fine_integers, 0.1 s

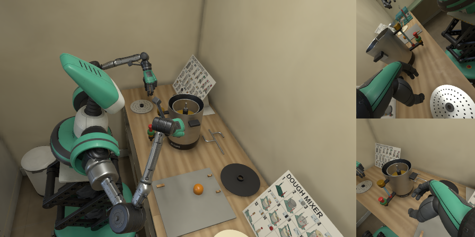R 397 -184 332, -19 56 -81, 97 21 -8, 31, tips 15 24 125, 24 69 126, 6 70 126, -10 40 66, -22 39 60. L 421 367 169, -2 -1 -100, -12 99 -1, 50, tips 15 -14 124, 24 -79 126, 6 -79 125, -10 -40 66, -21 -39 59. Base. Camera 166 -917 1034, 27 72 -64, 95 -30 6
39653,-18419,33167,-16378,-19853,-4384,3064,1510,2377,12467,2399,6929,12554,647,6952,12563,-977,3992,6578,-2150,3868,5955,42095,36680,16930,1914,-31178,208,4980,1520,-1407,12446,2352,-7893,12569,578,-7882,12528,-1011,-3994,6632,-2116,-3946,5896,0,0,0

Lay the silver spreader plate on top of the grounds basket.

39674,-18421,33149,-16381,-19853,-4368,3037,1529,2371,12465,2395,6882,12551,644,6876,12566,-985,4042,6550,-2086,3857,5966,40176,40623,12294,-677,-31329,105,4984,1527,-1415,12448,2350,-7911,12571,575,-7888,12524,-1027,-4011,6561,-2081,-3948,5913,2,-14,1
